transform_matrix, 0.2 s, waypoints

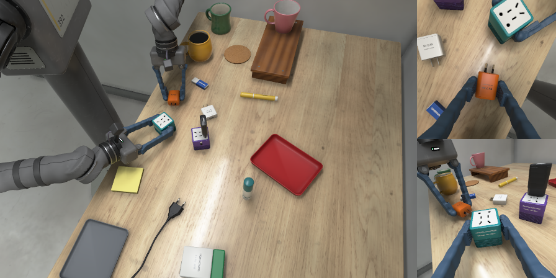R 334 -202 37, 69 67 -27, 70 -72 1, 49. L 359 -73 31, -1 -26 -96, -100 1 1, 36. Camera 531 -702 748, -6 53 -84, 100 2 -6
right matrix: 0.189 0.698 0.690 0.334 0.196 -0.716 0.670 -0.202 0.962 0.008 -0.272 0.037; gripper: 0.049
left matrix: -0.009 -1.000 -0.011 0.359 -0.965 0.012 -0.262 -0.073 0.263 0.008 -0.965 0.031; gripper: 0.036

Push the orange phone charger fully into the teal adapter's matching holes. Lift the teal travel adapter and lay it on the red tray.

right matrix: 0.147 0.697 0.702 0.339 0.218 -0.715 0.664 -0.204 0.965 0.055 -0.257 0.067; gripper: 0.039
left matrix: 0.083 -0.993 -0.080 0.362 -0.954 -0.057 -0.293 -0.083 0.287 0.100 -0.953 0.075; gripper: 0.027
